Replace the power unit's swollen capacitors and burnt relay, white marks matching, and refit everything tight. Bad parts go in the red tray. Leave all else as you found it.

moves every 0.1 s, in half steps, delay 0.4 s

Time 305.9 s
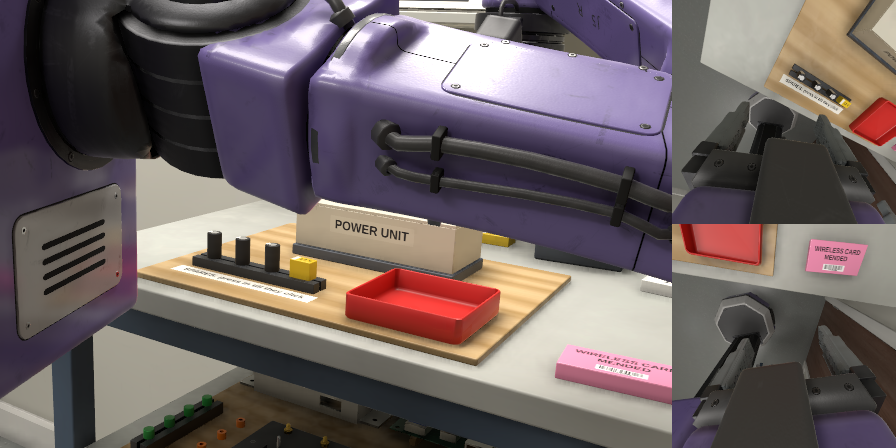C513 R535534401500600500598500480094e552513327 L455531478500600500598500480094e390454430

hold
B502500495
B509500484
B517499467
R503502502 L503502502 B526499451
B532498438
R503502499 L506502502 B537498431
R501500498 B539497425
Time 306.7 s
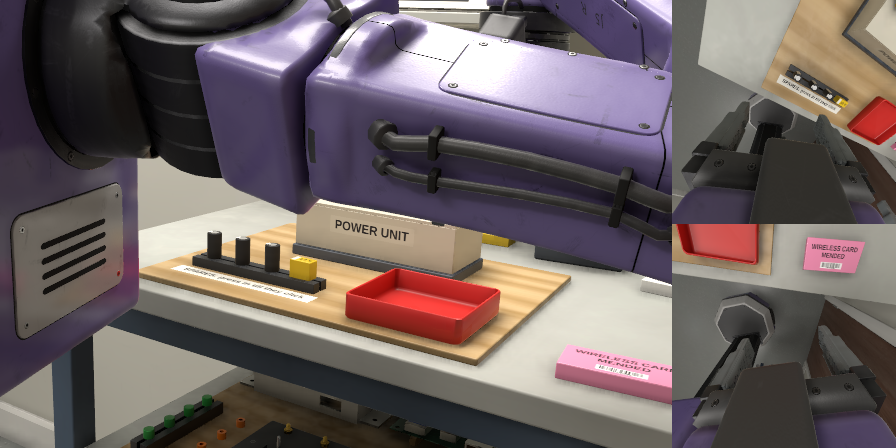C513 R537533399500600500597500476094e552513325 L461531479500600500597500476094e394454434

B539497426
B537498430
B533498440
B526499451
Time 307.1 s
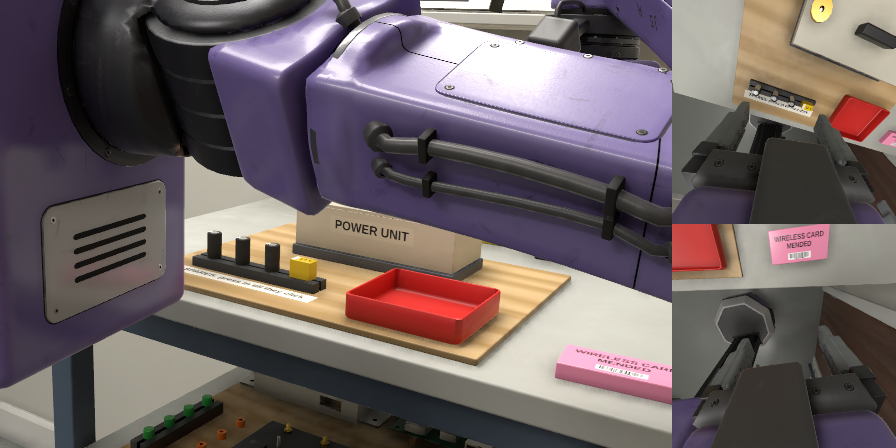C513 R548534391500600500591500458094e548513314 L489531484500600500591500458094e415454452

B518499465
R496498499 L495496497 B509500483
L494496498
R496498502 L493498500
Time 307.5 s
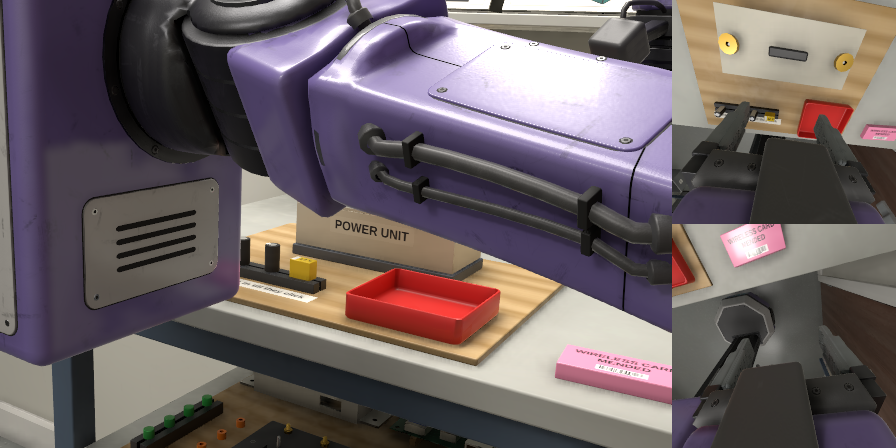C513 R558534381500600500582500442094e543513305 L516532483500600500582500442094e437454465

hold
hold
hold
hold
